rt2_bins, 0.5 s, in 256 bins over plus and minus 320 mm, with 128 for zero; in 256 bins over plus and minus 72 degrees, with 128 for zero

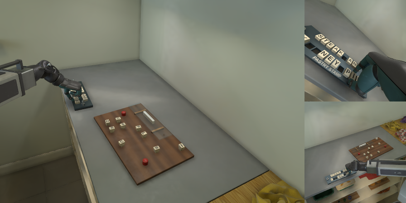R 610 278 30, 6 -4 -100, 95 -29 7, 3, tips 15 30 121, 16 65 123, 7 33 70, -8 28 64, -17 31 57. Base. Camera 216 -673 654, 60 59 -54, 72 -69 6

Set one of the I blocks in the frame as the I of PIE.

0 128 128 128 128 128 128 226 128 125 128 128 131 128 128 128 128 128 128 128 128 128 128 128 128 128
